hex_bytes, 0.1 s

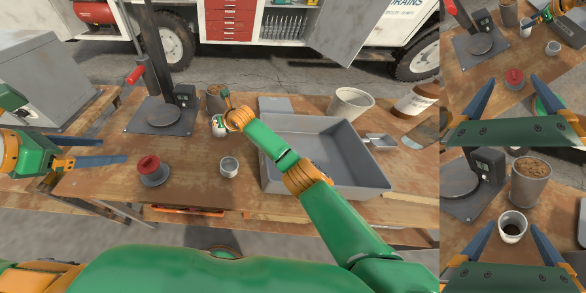R 6 411 454, -23 67 70, 95 -1 32, 80. L -262 278 204, 33 76 56, 86 1 -51, 80. Camera 492, 0 79 61, 100 0 0

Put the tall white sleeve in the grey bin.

7EA7F985B800800800000800800800800800800005
